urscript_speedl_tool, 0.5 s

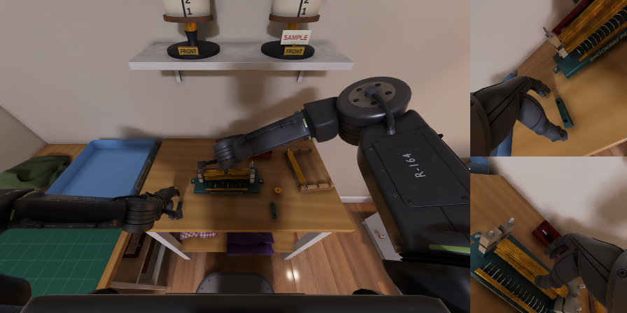R -34 478 366, 0 100 0, -5 1 100, 42, tips 13 12 105, 20 66 106, 5 67 106, -8 34 55, -18 33 50. L -220 545 240, 0 100 0, 10 0 -100, 74, tips 13 4 104, 20 -83 105, 5 -83 105, -8 -33 56, -18 -33 50. Base. Head 0 49. Camera 588, 0 75 66, 100 0 0

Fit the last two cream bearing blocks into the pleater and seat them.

speedl(in_tool([0.000, 0.000, 0.063, 0.00, 0.00, 0.00]), a=5) # right
rq_move(151) # right
set_thumb([0.000, 0.004, 0.000]) # right
set_index([-0.001, -0.005, 0.000]) # right
set_middle([0.000, -0.008, 0.000]) # right
set_ring([0.000, 0.000, 0.002]) # right
set_little([-0.001, 0.000, 0.003]) # right
speedl(in_tool([0.000, 0.000, 0.000, 0.00, 0.00, 0.00]), a=5) # left
rq_move(21) # left
set_thumb([0.000, 0.000, 0.000]) # left
set_index([0.000, 0.000, 0.000]) # left
set_middle([0.000, 0.000, 0.000]) # left
set_ring([0.000, 0.000, 0.000]) # left
set_little([0.000, 0.000, 0.000]) # left
set_base([0.000, 0.000, 0.000])
set_head([0.00, 0.00])
